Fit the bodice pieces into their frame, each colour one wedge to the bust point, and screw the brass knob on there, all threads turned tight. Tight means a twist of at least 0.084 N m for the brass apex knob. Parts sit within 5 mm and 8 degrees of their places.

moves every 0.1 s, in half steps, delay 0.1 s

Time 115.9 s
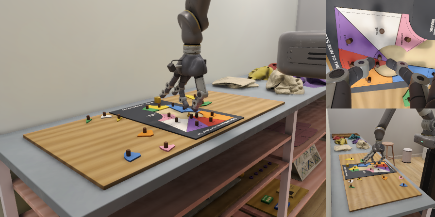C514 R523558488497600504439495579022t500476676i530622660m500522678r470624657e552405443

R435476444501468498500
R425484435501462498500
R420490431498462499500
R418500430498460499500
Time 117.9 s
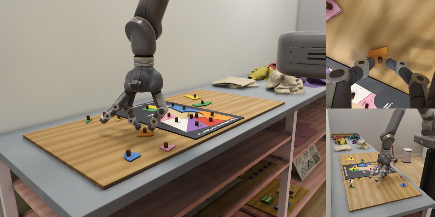C514 R485565455496600501403496526019t500477676i530621660m500520678r470623658e534412429

Rt500506500m500494500
Rt500506500m500494500
Rm500494500
Rt500501499m500498499
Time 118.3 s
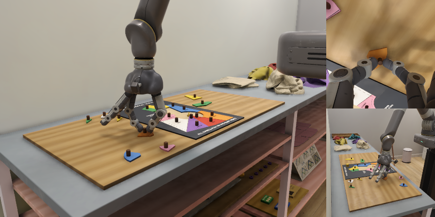C514 R485566455496600501403496526008t500482676i530621660m500514679r470623658e533413429

Rt500504498i500502498m500492496r500499500
Rt500508496i500498501m500487494r500496503
Rt500510496i500494504m500485493r500492506
R500494500i500493505r500493506
R500486500i500495503r500495504
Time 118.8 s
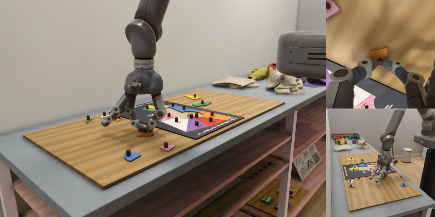C514 R485566455496600501403496526006t500483676i530615665m500512678r470615665e533413429

R500474500i500498501r500497502
R502464501i500501499
R508460507500508500500
R516462515500520500500i500504497r500498501
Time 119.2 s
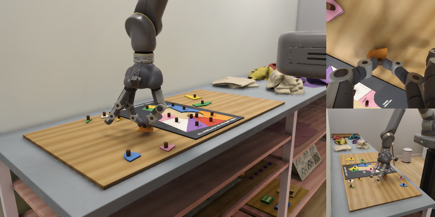C514 R485561455495600501403495526006t500483676i530604673m500512678r470609669e536410428

R528468527498540499500r500497502
R539474538498556499500
R549478546501566498500r500496502
R553482549501570498500r500498501
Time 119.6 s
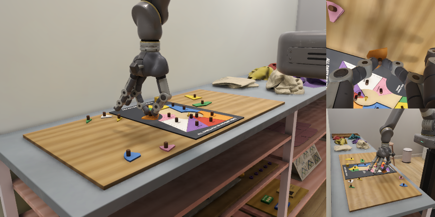C514 R491554461496600502415495552006t500483676i530602674m500512678r470607671e541404426

R551486548500570500500
R551490548500570500500r500497501
R552492550500570500500
R553496549501570498500
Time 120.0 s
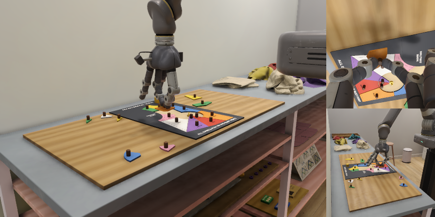C514 R502550472498600504455496589006t500483676i530602674m500512678r470604672e543402425

R553500549501570498500r500495502e490508497
R551502548500570500500
R551506548500570500500r500494502
R552510550501568498500
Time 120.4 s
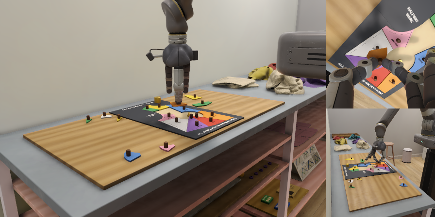C514 R514550483500600504509496600006t500483676i530602674m500512678r470598675e542403426

R552512550502568499500
R551514548502570501500
R549516546500566500500
R546518542500560500500
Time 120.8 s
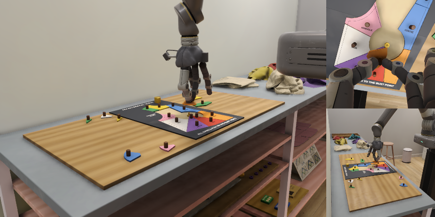C514 R527553495502600503564496576006t500483676i530602674m500512678r470594676e539409431

R533522530502544499500
R520526518502526499500
R508530509500510500500
R501532502500502500500
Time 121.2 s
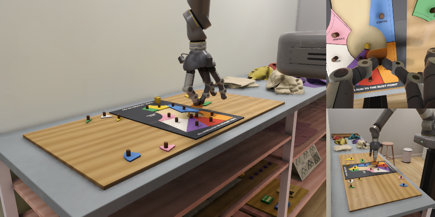C514 R533557501504600503583495555006t500483676i530602674m500512678r470594676e536413435

R500528500500500500500
R499520498
R501510498
hold
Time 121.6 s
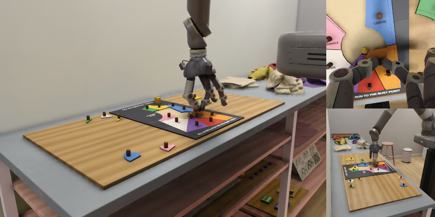C514 R533564501504600502584496554006t500483676i530602674m500512678r470594676e535417438

R500500500
hold
hold
R502500501500498500500
R502500501500496500500
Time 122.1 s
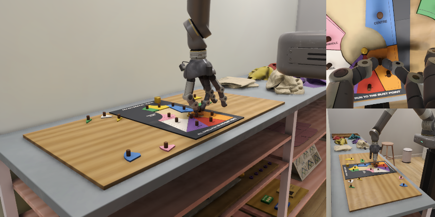C514 R533564501504600502584496554006t500483676i530602674m500512678r470594676e535418438

R500502500
hold
R500506500
R500508500
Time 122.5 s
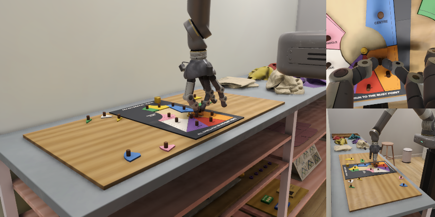C514 R533564501504600502583496556006t500483676i530602674m500512678r470594676e535418438

R500506500
R501504498500502500500t500507497i500505497m500490496
Rt500502499i500502499m500496499
Rt500499500i500501500m500501500
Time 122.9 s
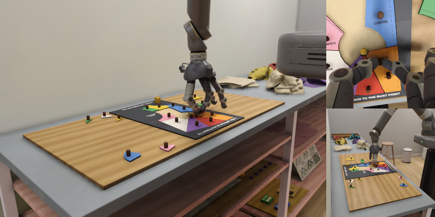C514 R534566501504600502583496555006t500483676i530603674m500512678r470594676e535419439

Rt500498500m500502500
Rt500497500m500503500
R500496500t500496500i500499501m500504500
Rt500494500i500511493m500507500r500513493
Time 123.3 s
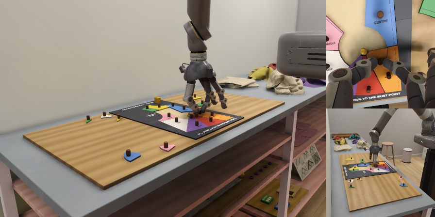C514 R534566501504600502583496555010t500481676i530602674m500515678r470594676e535418439

R500496500t500496500i500512492r500517491
Rt500498500i500517488m500504500r500522488
Rr500515491
Ri500505496r500512491
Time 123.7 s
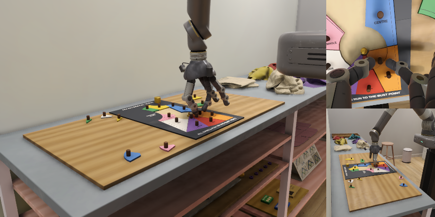C514 R534565501504600502583496555021t500476676i530614666m500521678r470610668e535418439

R500498500i500505496r500507494
R500482500i500505496r500507494
R501464502r500507494
R502458513500492500500i500505496
